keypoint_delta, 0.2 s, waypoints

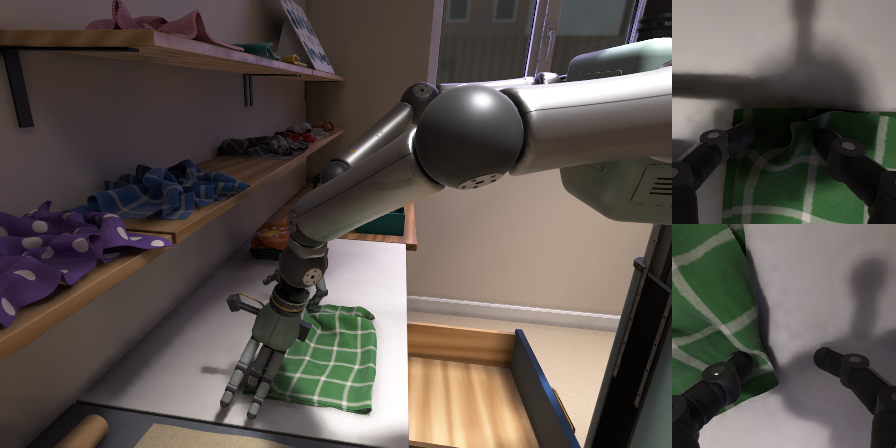R -73 485 849, -19 97 -13, -78 -8 62, 42, tips 0 -31 145, 23 103 129, 0 29 146, -23 103 129. L -127 485 595, -34 94 5, 18 1 98, 40, tips 0 30 145, 23 -102 129, 0 -28 147, -23 -99 132. Base. Camera 1268, 1 32 95, 100 -2 0

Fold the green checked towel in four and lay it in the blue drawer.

R497500502504501497497500502t500500500i500500500m500500500r500499500 L499500496501501505500500496t500500500i500500500m500500500r500496496 B500500500
